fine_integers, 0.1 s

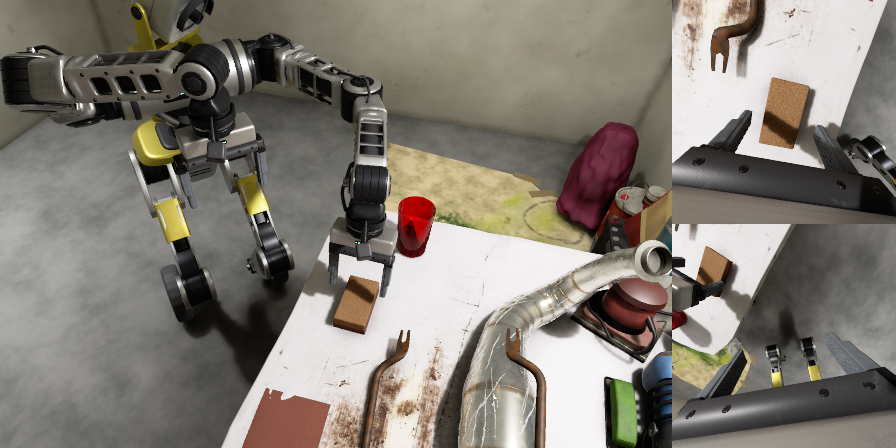R 476 -29 254, 0 0 -100, 0 -100 0, 110. L 625 145 69, 15 -15 -98, -71 -71 0, 86. Camera 1112 -142 772, -64 32 -70, 45 89 -1
47635,-2871,25365,-31412,7,-3,11000,62509,14477,6872,28111,-11623,2969,8576

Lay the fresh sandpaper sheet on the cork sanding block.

47645,-2858,25359,-31412,11,-5,11000,62375,14613,7732,28111,-11616,2927,8576
